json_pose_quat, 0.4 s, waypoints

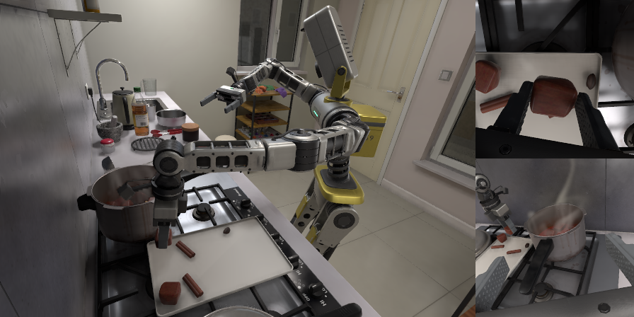R 501 77 331, 53 80 -27, 84 -55 1, 110. L 545 543 137, 13 3 -99, 27 -96 1, 49. Base. Camera 354 988 582, 5 -89 -45, -99 -8 6
{"right": {"position": [0.501, 0.077, 0.331], "rotation": [0.285, -0.701, -0.381, -0.531], "gripper": 0.110}, "left": {"position": [0.545, 0.543, 0.137], "rotation": [0.005, -0.989, -0.134, -0.066], "gripper": 0.049}, "base": [0.000, 0.000, 0.000]}

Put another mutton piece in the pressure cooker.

{"left": {"position": [0.571, 0.495, 0.224], "rotation": [0.010, -0.988, -0.134, -0.078], "gripper": 0.047}}
